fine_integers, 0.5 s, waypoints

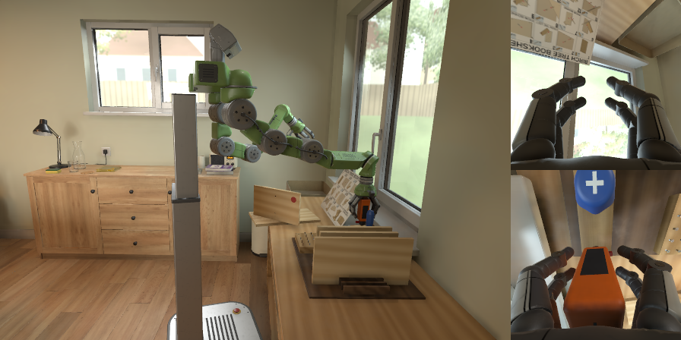R 684 -169 887, 0 0 -100, -97 25 0, 63, tips 18 -40 147, 18 40 147, -18 40 147, -18 -40 146. L 629 345 1187, 75 16 -64, -20 98 0, 30, tips 19 23 147, 18 -23 146, -18 -23 146, -18 23 146. Base. Camera -148 -1294 1362, 26 94 -20, 97 -26 1
68361,-16876,88707,19195,-24865,22,6338,1837,-3953,14657,1842,3985,14677,-1842,3960,14664,-1842,-3957,14630,62862,34457,118731,-2312,22617,1107,2978,1873,2271,14664,1842,-2307,14640,-1842,-2288,14620,-1842,2276,14640,0,0,0

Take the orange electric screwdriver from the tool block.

68457,-16907,88590,19196,-24872,16,4745,1837,-3050,14662,1842,3127,14680,-1842,3103,14667,-1842,-3100,14633,62871,34468,118725,-2309,22620,1113,2998,1873,2221,14644,1842,-2346,14710,-1842,-2279,14626,-1842,2285,14607,-7,-8,0
